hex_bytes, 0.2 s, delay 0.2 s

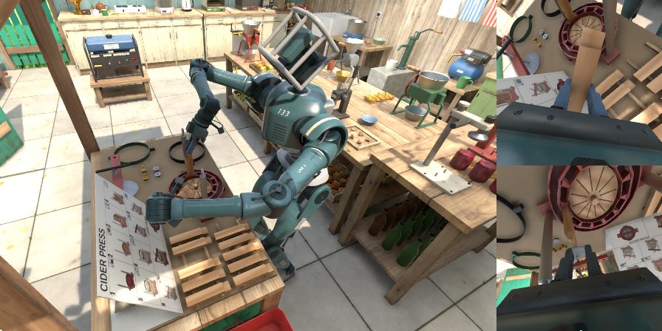R -216 637 859, -43 87 -22, 34 -7 -94, 22. L -222 653 551, -12 75 65, 79 46 -39, 29. Base. Camera 846, 3 64 77, 100 -5 0

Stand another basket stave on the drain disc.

7DF96D6937A48D9B1AC1B9A37169DB78999E6DFD1D800800800
